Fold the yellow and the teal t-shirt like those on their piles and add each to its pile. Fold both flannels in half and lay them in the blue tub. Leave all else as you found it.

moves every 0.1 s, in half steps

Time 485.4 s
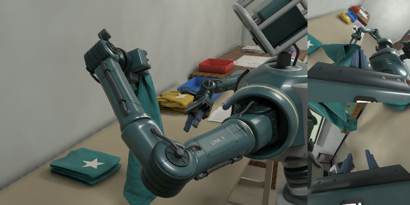C518 R529636578462547420444557560040e622599642 L489566506541535585588460474004e502589408

hold
hold
hold
hold
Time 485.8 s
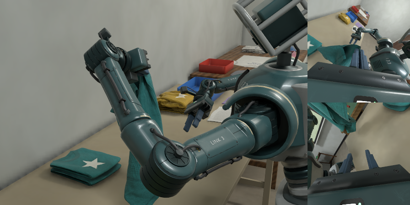C518 R529636578462547421444556561040e622599641 L489566506541534584588460473004e502589408

hold
hold
hold
hold
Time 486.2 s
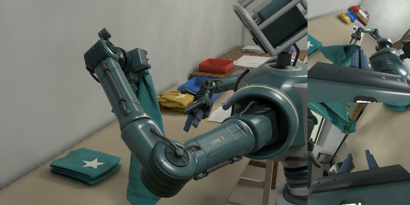C518 R529636578462547421444556561040e622599641 L489566506541534584588460473004e502589408

hold
hold
hold
hold
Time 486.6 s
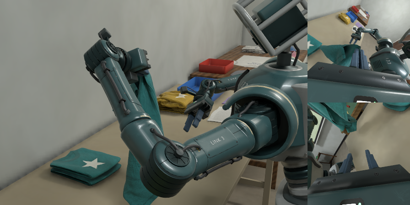C518 R529636578462547421444556561040e622599641 L489566506541534584588460473004e502589408

hold
hold
hold
hold
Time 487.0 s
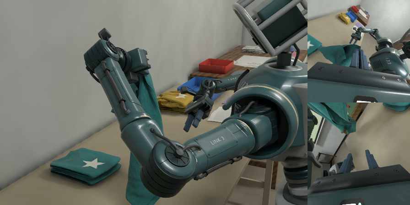C518 R529636578462547421444556561040e622599641 L489566506541534584588460473004e502589408

hold
hold
hold
hold
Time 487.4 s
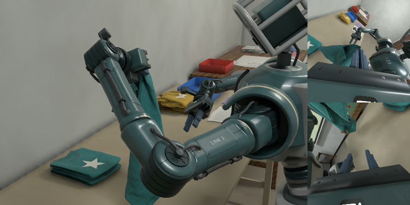C518 R529636578462547421444556561040e622599641 L489566506541534584588460473004e502589408

hold
hold
hold
hold
hold
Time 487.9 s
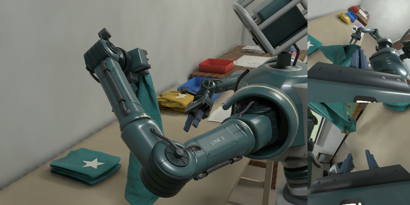C518 R529636578462547421444556561040e622599641 L489566506541534584588460473004e502589408

hold
hold
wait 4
R493496498496502493500
R486494496489502487500
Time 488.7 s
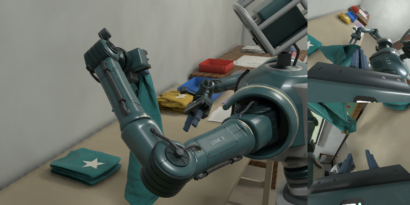C518 R529635578462546420446560560040e621599642 L489566506541534584588460473004e502589408

R484492495488502483500
R484490497488502483500
R484490495485502482500
R481490494485502480500
